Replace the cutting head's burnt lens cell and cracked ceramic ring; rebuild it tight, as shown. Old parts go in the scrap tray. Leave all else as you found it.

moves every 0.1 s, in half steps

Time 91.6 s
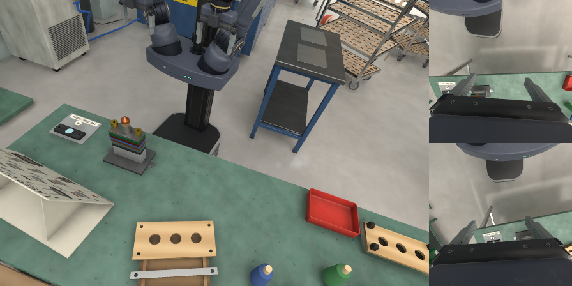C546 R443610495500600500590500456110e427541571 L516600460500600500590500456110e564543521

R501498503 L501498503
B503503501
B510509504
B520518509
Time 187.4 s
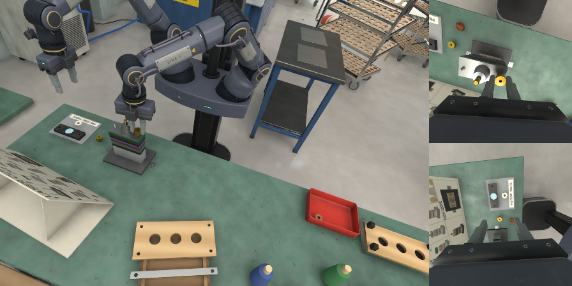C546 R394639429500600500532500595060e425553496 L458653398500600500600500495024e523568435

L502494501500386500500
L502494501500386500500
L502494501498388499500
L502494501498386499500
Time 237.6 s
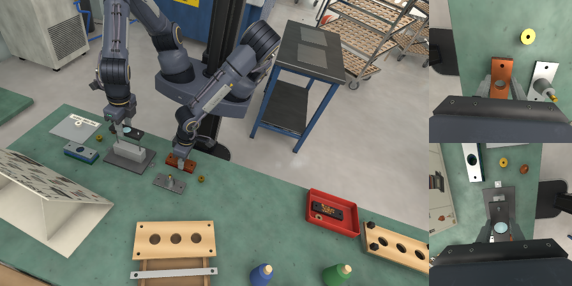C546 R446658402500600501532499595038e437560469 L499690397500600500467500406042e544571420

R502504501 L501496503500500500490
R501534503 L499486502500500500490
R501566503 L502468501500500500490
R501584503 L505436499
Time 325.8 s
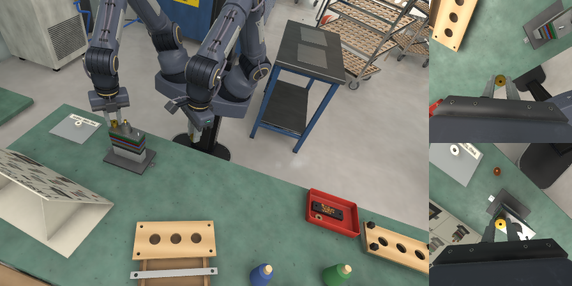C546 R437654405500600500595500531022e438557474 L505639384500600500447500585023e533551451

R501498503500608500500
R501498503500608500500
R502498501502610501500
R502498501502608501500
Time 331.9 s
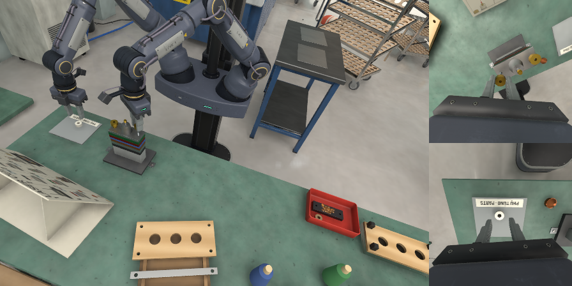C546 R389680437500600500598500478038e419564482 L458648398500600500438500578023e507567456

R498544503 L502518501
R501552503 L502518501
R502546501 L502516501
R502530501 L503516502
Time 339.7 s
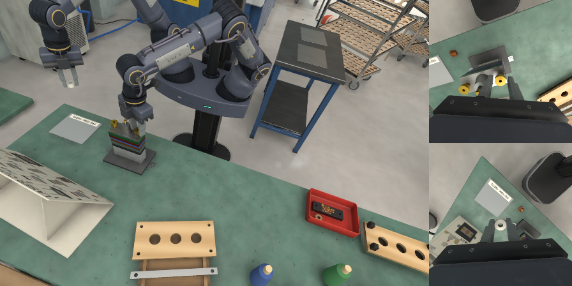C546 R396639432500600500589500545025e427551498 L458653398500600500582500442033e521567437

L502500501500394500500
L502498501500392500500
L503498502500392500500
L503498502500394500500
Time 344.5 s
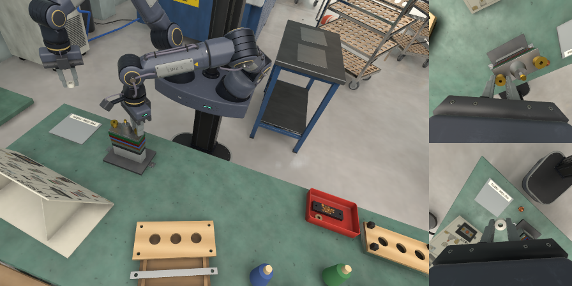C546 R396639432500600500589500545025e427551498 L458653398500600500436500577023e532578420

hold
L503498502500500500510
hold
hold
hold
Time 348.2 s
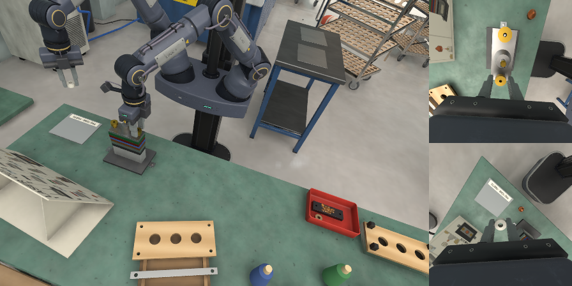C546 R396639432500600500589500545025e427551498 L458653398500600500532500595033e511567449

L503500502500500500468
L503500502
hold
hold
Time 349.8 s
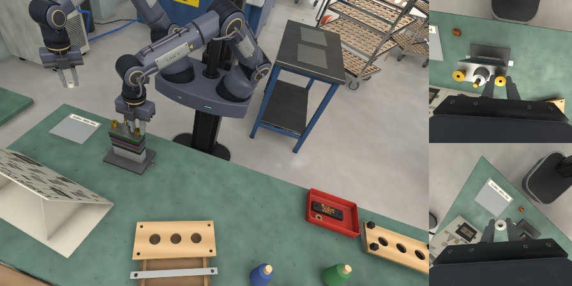C546 R396639432500600500589500545025e427551498 L458653398500600500593500462024e519567439

L502498501500610500500
L502498501502610501500
L502498501502608501500
L502498501502610501500
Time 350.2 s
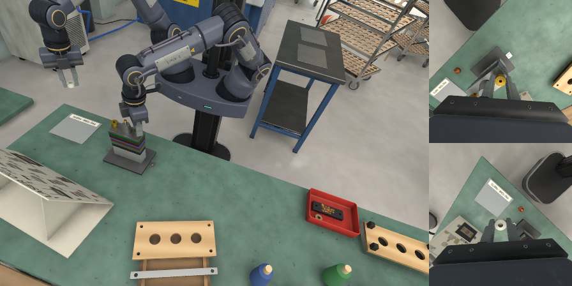C546 R396639432500600500589500545025e427551498 L458653398501600500536500407024e523568434

L502498501501612503500
L502498501501610503500
L502498501500610500500
L502498501500610500500
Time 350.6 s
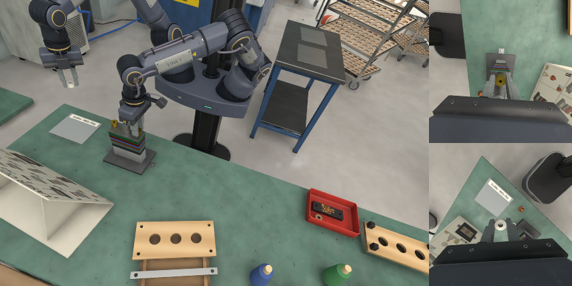C546 R396639432500600500589500545025e427551498 L458653398500600500458500409024e526570430

L502498501500608500500
L502498501500612500500
L502498501500612500500
L502498501502610501500
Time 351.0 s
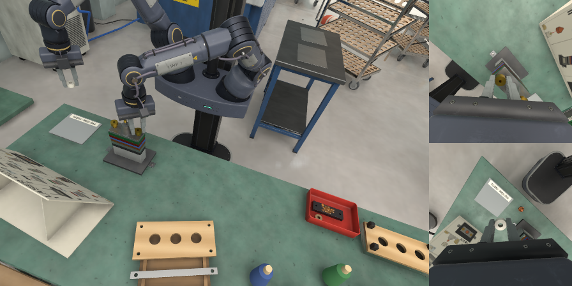C546 R396639432500600500589500545025e427551498 L458653398500600500405500468024e529573426

L502498501502610501500
L502498501500612500500
L502498501499610502500
L502498501499612502500
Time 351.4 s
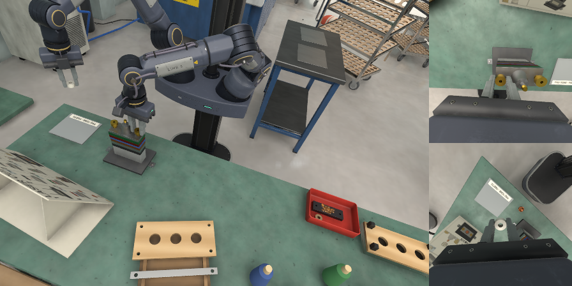C546 R396639432500600500589500545025e427551498 L458654398500600500411500547024e531576422

L502498501500604500500
L502498501500566500500
hold
hold
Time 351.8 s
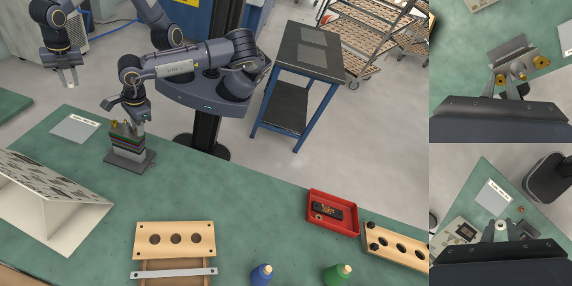C546 R396639432500600500589500545025e427551498 L458654398501600500436500577024e532578420

hold
L502498501501500503510
L502498501501500503509
L502498501500500500500
hold
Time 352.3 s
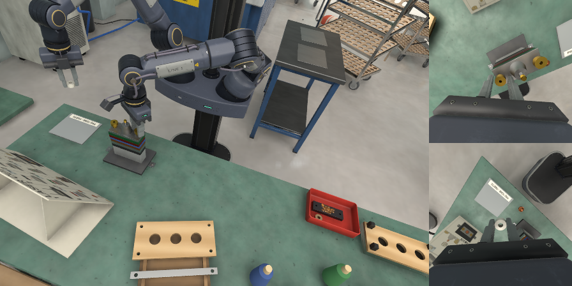C546 R396639432500600500589500545025e427551498 L458653398500600500436500577033e532578420

hold
hold
L503498502500476500500
L503498502500432500500
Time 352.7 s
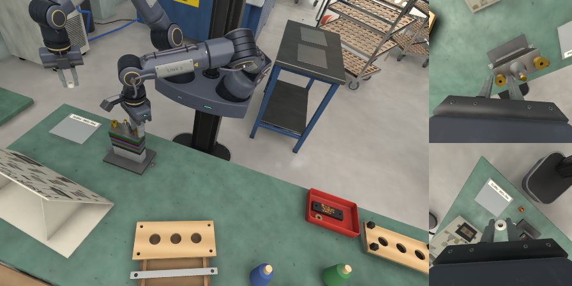C546 R396639432500600500589500545025e427551498 L458654398501600500431500573033e531578420

L502498501499402502500
L503498502500392500500
L503498502500388500500
L502498501500390500500
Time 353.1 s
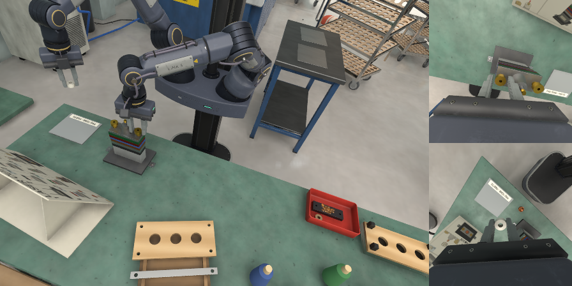C546 R396639432500600500589500545025e427551498 L458653398500600500400500507033e530575424

L502498501500388500500
L502498501500390500500e490492513
L503498502500390500500
L503500502500388500500
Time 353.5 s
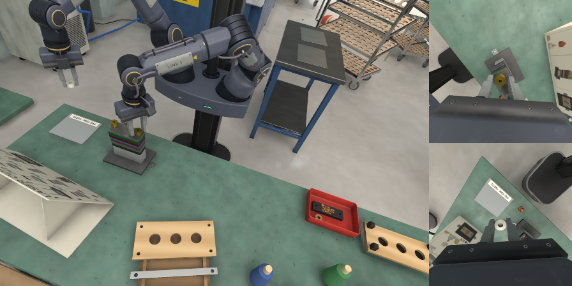C546 R396639432500600500589500545025e427551498 L458653398500600500426500433033e528572427

L503498502500388500500
L502498501500392500500
L503498499500388500500
L502498501500390500500
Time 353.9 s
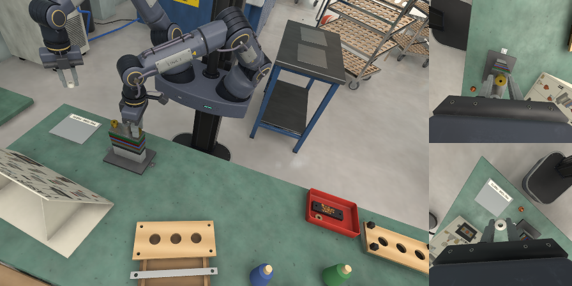C546 R396639432500600500589500545025e427551498 L458654398500600500498500400033e525569431

L503498502500388500500
L503498502500390500500
L503498502500390500500
L502498501500388500500
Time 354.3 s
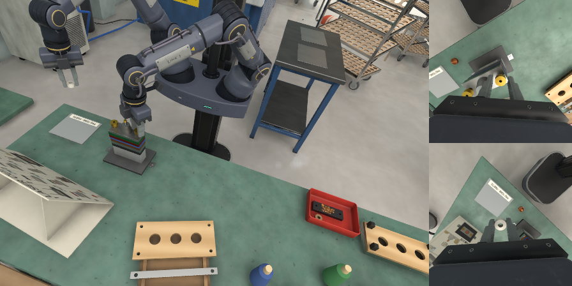C546 R396639432500600500589500545025e427551498 L458653398500600500571500430033e522567436

L502500501500388500500
L502500501500390500500
L503498502500392500500
L504498500500388500500
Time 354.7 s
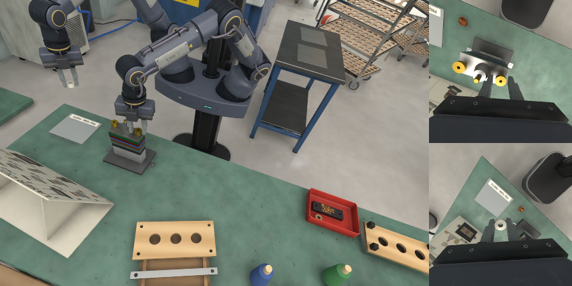C546 R396639432500600500589500545025e427551498 L458654398500600500600500504033e518566441

L503498502500390500500
L502498501500392500500
L502498501500390500500
L502498501500388500500
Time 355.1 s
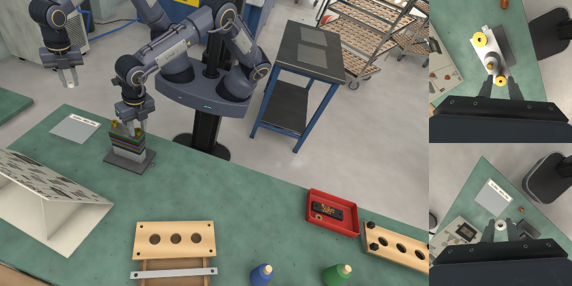C546 R396639432500600500589500545025e427551498 L458653398500600500567500575033e514566446

L503498502500412500500
L503498502500456500500
hold
hold
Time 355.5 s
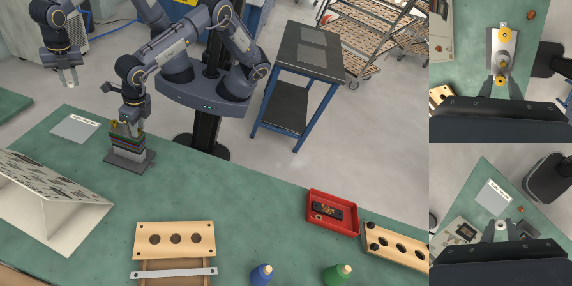C546 R396639432500600500589500545025e427551498 L458653398500600501532499595033e512567449

L503500499499502502468
hold
L503498502500500500500
hold
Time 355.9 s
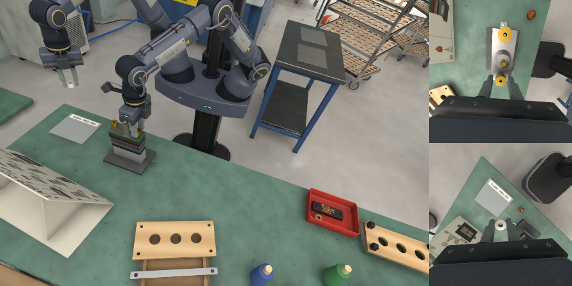C546 R396639432500600500589500545025e427551498 L458653398500600500532500595032e512566449

L502498501
hold
L502498501500508500500
L502498501500546500500
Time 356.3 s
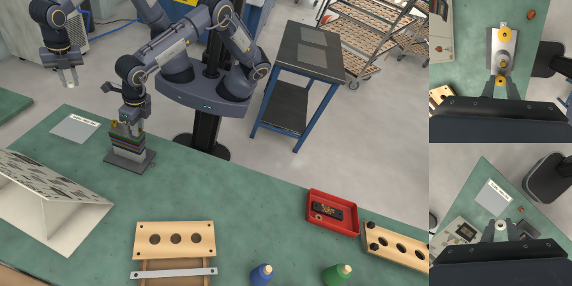C546 R396639432500600500589500545025e427551498 L458653398500600500534500594024e512567448

L502500501500586500500
L502500501500606500500
L502500501500610500500
L502500501502610501500
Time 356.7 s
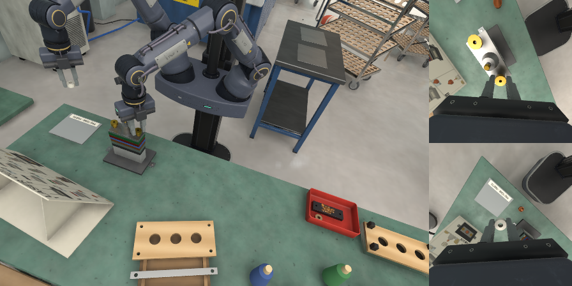C546 R396639432500600500589500545025e427551498 L458653398500600500586500550024e515566444

L502500501502612501500
L502500501500610500500
L502500501500610500500
L502500501500610500500
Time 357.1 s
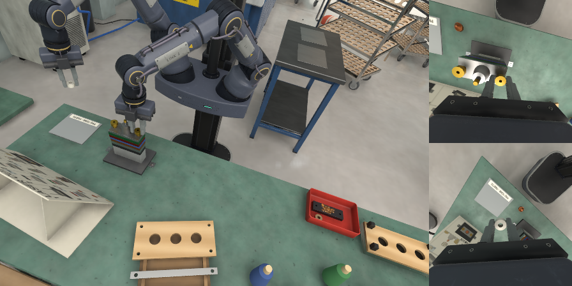C546 R396639432500600500589500545025e427551498 L458653398500600500596500472024e519567439

L502500501502610501500
L502500501502610501500
L502500501500612500500
L502500501500610500500
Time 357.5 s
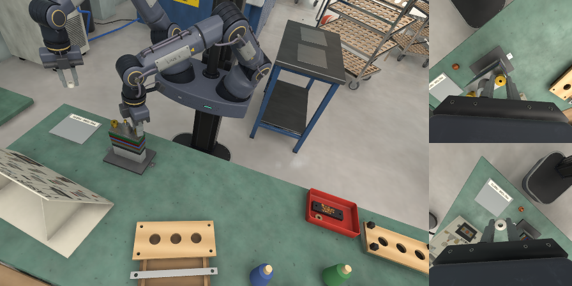C546 R396639432500600500589500545025e427551498 L458654398501600500545500411024e523568434

L502500501502610501500
L502500501502610501500
L502500501501608503500
L502500501501610503500
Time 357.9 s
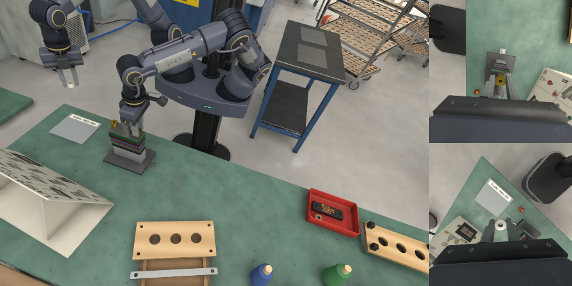C546 R396639432500600500589500545025e427551498 L458654398500600500467500406024e526570430

L502500501500610500500
L502500501500612500500
L502500501500610500500
L502500501500610500500
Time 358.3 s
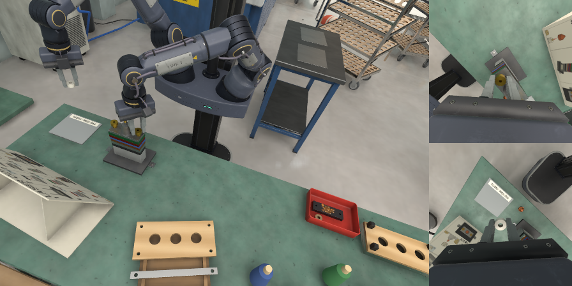C546 R396639432500600500589500545025e427551498 L458654398500600500409500458024e528573426

L502500501502612501500
L502500501502612501500
L502500501500610500500
L502500501500610500500
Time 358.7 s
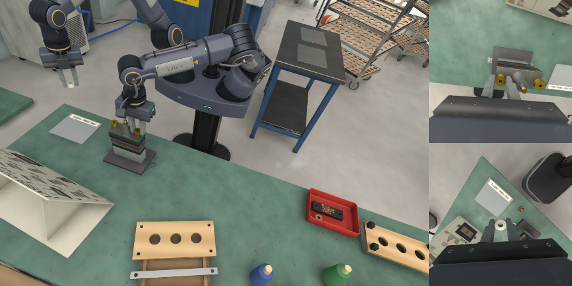C546 R396639432500600500589500545025e427551498 L458654398500600500407500537024e531576422

L502500501500604500500
L502500501500566500500
L502500501500524500500
hold
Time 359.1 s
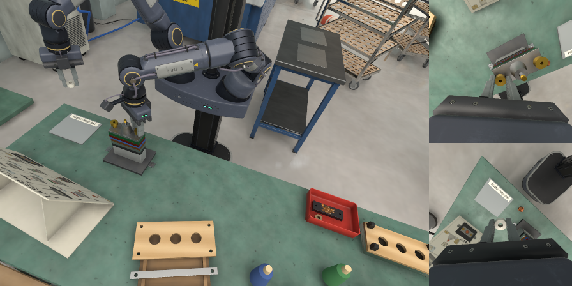C546 R396639432500600500589500545025e427551498 L458654398500600500436500577024e532578420

hold
L502500501500500500510
L502500501500500500508
hold
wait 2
